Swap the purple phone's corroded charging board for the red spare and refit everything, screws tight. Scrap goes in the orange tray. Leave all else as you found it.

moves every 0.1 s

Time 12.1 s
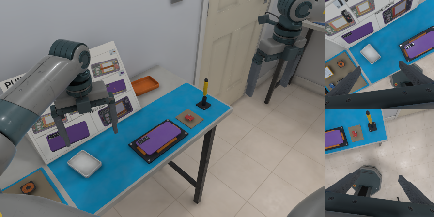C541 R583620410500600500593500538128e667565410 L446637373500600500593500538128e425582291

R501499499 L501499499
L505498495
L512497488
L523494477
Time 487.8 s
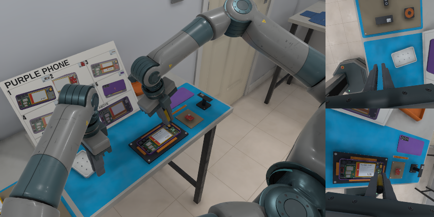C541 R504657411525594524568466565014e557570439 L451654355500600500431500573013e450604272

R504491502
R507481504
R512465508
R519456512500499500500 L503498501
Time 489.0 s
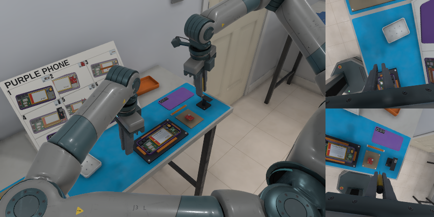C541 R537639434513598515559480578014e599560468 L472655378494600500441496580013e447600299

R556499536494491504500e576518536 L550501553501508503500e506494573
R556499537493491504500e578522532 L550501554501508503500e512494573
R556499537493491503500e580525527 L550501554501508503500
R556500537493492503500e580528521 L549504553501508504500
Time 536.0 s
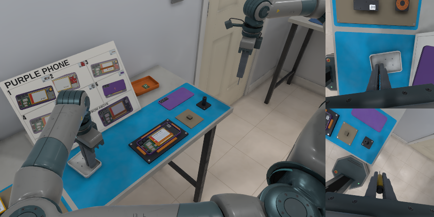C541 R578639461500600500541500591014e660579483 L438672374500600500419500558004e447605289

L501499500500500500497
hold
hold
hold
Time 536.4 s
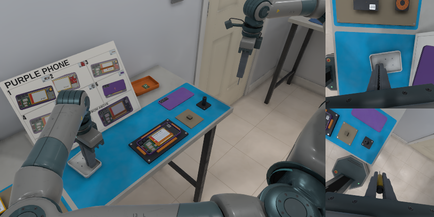C541 R578639461500600500541500591014e660579483 L439672374500600500419500558002e447605289

L502489499
L506480501500500500508
L522477510500501500500
L541482519500503500500
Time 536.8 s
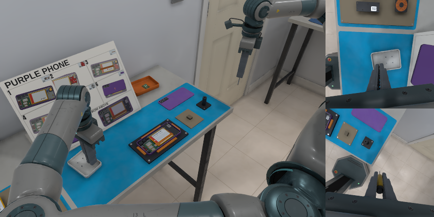C541 R578639461500600500541500591014e660579483 L441667375500600500419500558003e447603290

L557490527500505500500
L564495529500506500500e499494535
L566498530500506499500e500494540
L566499530500506499500e502492545
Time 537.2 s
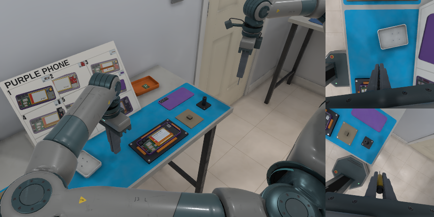C541 R578639461500600500541500591014e659579483 L461665384499600500423499563003e447600301

L566500530500506499500
L566499530500505499500
L566499530501505499500
L566499530501505499500
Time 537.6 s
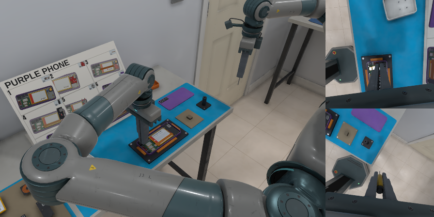C541 R578639461500600500541500591014e659579483 L484665395499600500427500568003e449598318

L565501529501506499500e515497558
L562503527500505500500e517497557
L550507522e516498547
L536509516
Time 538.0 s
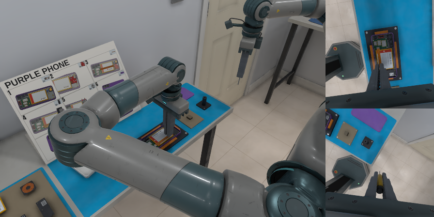C541 R578639461500600500541500591014e659579483 L506666405499600500431500572003e454596338

L520507508501501499500
hold
hold
hold
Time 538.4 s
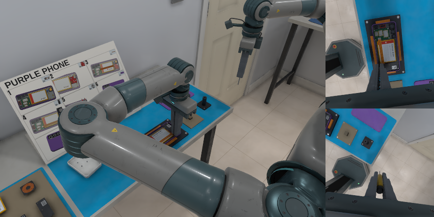C541 R578639461500600500541500591014e659579483 L511668407500600500431500573003e456597342

hold
hold
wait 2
L499500499
hold
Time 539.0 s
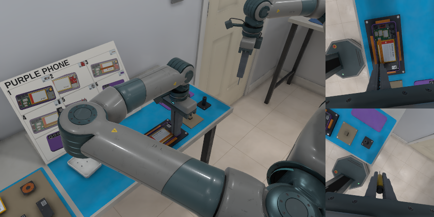C541 R578639461500600500541500591014e660579483 L511668407500600500432500573003e456597342

hold
L500499498
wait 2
L500500499500500500490
L500501499
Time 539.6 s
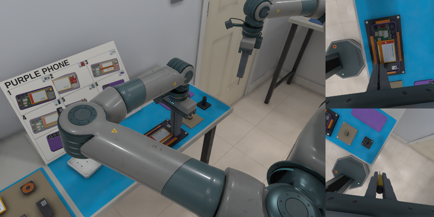C541 R578639461500600500541500591014e660579483 L511668407500600500432500573003e456597342

L500502499
hold
hold
L500500498500500500510
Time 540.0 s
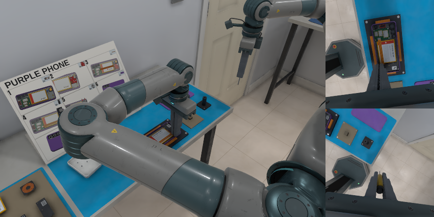C541 R578639461500600500541500591014e660579483 L511669407500600500432500573004e456598342

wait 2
L500499499
hold
L500496499
L500494499
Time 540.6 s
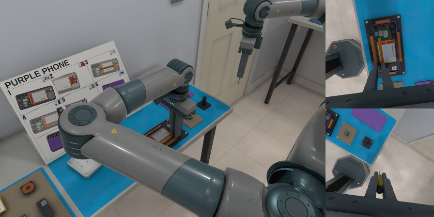C541 R578639461500600500541500591014e660579483 L511669407500600500432500573012e456598342

hold
hold
hold
hold
L493495495
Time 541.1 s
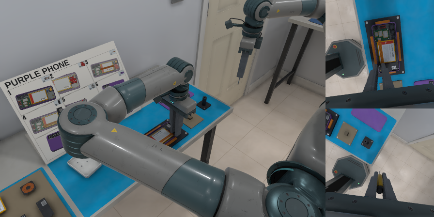C541 R578639461500600500541500591014e660579483 L510668407500600500432500573012e456597342

L484492491
L468490485500499500500
L456492479500497500500
L446495474500496500500
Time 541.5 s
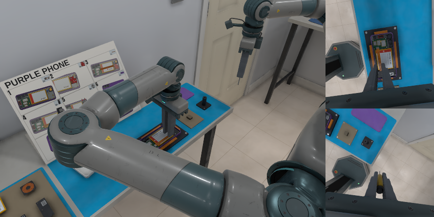C541 R578639461500600500541500591014e660579483 L501665403500600500431500572012e453597333

L442497472500495500500
L440499472500495500500e489505451
L440499472500495501500e491504451
L440499472500495501500e494503456
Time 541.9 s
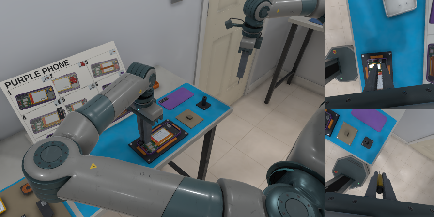C541 R578639461500600500541500591014e660579483 L481665394501600500426500568012e448598315

L440499472500495501500
L440499472500495500500
L440500472500495500500
L440499472500495501500
